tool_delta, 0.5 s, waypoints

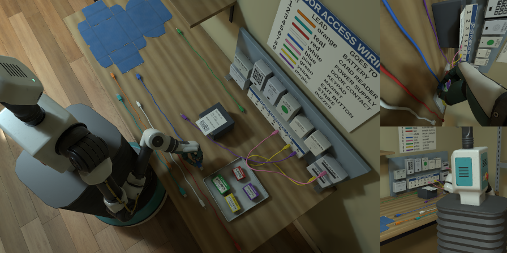R -23 1173 288, 38 69 -62, 85 0 53, 4, tips 16 34 123, 16 61 124, 7 44 64, -10 42 57, -21 40 52. Base. Camera 1216, -4 93 36, 100 5 0

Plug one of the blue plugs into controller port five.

R452512440502500502496t501509497i501491497m500500499r499501499l500501499 B500500500
